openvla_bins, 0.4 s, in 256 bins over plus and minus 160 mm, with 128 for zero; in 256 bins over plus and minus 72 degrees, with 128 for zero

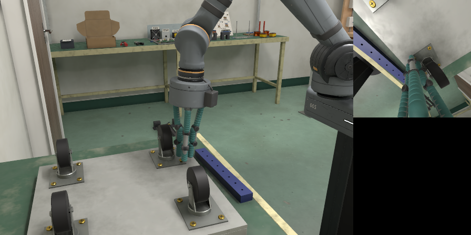R 21 95 816, -6 95 32, -89 9 -44, 19. Base. Camera 1215, -2 -93 -36

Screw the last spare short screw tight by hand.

128 134 129 128 127 127 38 128 128 128
